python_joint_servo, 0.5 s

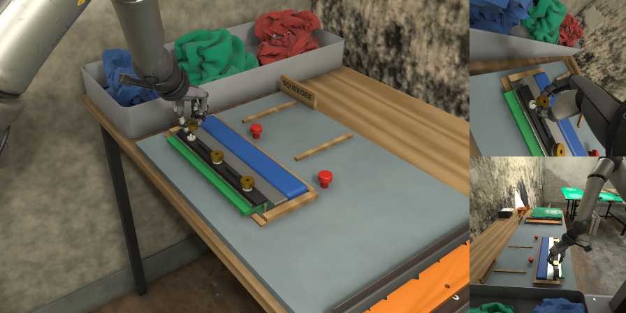R joints 137 5 29 118 -131 -22 117, 473 17 77, 1 0 -100, 93 36 1, 19, tips 12 24 104, 20 55 105, 5 56 105, -8 36 47. Torso joints 746. Base. Camera 85 -756 582, 44 69 -57, 83 -55 -3
arm.servo_j([2.394, 0.087, 0.504, 2.056, -2.278, -0.386, 2.044])
arm.gripper.move(0.019)
arm.move_thumb(0.012, 0.024, 0.104)
arm.move_index(0.020, 0.055, 0.105)
arm.move_middle(0.005, 0.056, 0.105)
arm.move_ring(-0.008, 0.036, 0.047)
torso.move(0.746)
base.move(0.000, 0.000, 0.000)

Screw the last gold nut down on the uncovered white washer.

arm.servo_j([2.376, 0.097, 0.511, 2.060, -2.301, -0.396, 2.045])
arm.gripper.move(0.004)
arm.move_thumb(0.014, 0.038, 0.100)
arm.move_index(0.019, 0.048, 0.103)
arm.move_middle(0.005, 0.050, 0.103)
